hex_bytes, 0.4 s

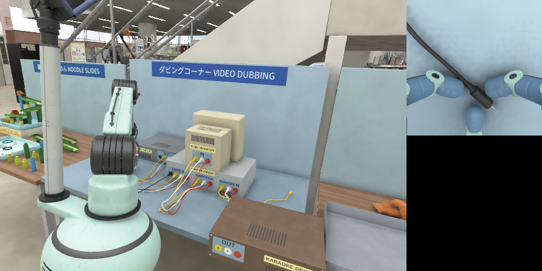R -394 619 1268, 0 100 0, -62 0 79, 25, tips 0 -21 133, 18 10 133, -18 10 133. Base. Camera 622, 1 29 96, 100 -4 0

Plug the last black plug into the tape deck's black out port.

7FE80184E800800800DDB8008367FB7CC7E47FA8407DB7F9800800800
